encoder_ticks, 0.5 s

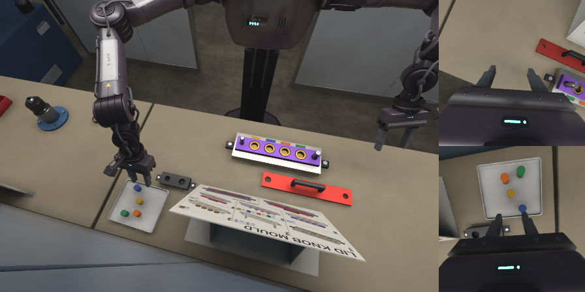R joints 87 49 -97 73 -63 -9 -60, 639 -348 75, 33 -4 -94, -13 -99 0, 43. L joints 119 105 -117 127 -69 -23 -58, 421 432 143, 49 12 -86, 25 -97 0, 70. Torso joints 758. Base. Camera 825 -18 767, -45 -12 -88, -17 98 -4
3034,2610,943,2874,1330,1946,1364,43,3396,3246,713,3494,1263,1785,1384,70,758,0,0,2048

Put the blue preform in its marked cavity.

3013,2586,941,2787,1345,1942,1385,43,3397,3247,713,3494,1263,1785,1384,70,758,0,0,2048
